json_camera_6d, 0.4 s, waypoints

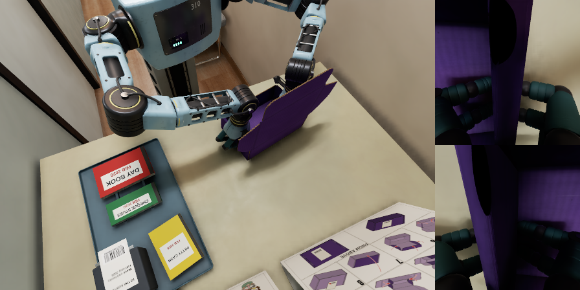R 59 -6 803, -6 54 84, 85 -42 33, 19, tips 19 -16 107, 19 19 111, -19 19 111, -19 -9 106. L 277 -136 866, 15 41 90, 81 -57 12, 5, tips 19 1 107, 19 -20 108, -19 -21 108, -19 0 106. Base. Camera 706, -3 -47 -88
{"right": {"position": [0.059, -0.006, 0.803], "rotation": [-0.530, -0.733, 0.426, 0.845, -0.420, 0.331], "gripper": 0.019, "thumb": [0.019, -0.016, 0.107], "index": [0.019, 0.019, 0.111], "middle": [-0.019, 0.019, 0.111], "ring": [-0.019, -0.009, 0.106]}, "left": {"position": [0.277, -0.136, 0.866], "rotation": [-0.563, -0.715, 0.413, 0.813, -0.569, 0.123], "gripper": 0.005, "thumb": [0.019, 0.001, 0.107], "index": [0.019, -0.020, 0.108], "middle": [-0.019, -0.021, 0.108], "ring": [-0.019, 0.000, 0.106]}, "base": [0.000, 0.000, 0.000]}

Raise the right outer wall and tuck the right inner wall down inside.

{"right": {"position": [0.059, -0.006, 0.805], "rotation": [-0.535, -0.732, 0.423, 0.842, -0.421, 0.336], "gripper": 0.008, "thumb": [0.019, -0.008, 0.105], "index": [0.019, 0.016, 0.106], "middle": [-0.019, 0.015, 0.105], "ring": [-0.019, 0.003, 0.103]}, "left": {"position": [0.277, -0.134, 0.868], "rotation": [-0.565, -0.715, 0.412, 0.812, -0.572, 0.120], "gripper": 0.000, "thumb": [0.019, -0.003, 0.104], "index": [0.019, -0.016, 0.106], "middle": [-0.019, -0.016, 0.106], "ring": [-0.019, -0.004, 0.104]}, "base": [0.000, 0.000, 0.000]}
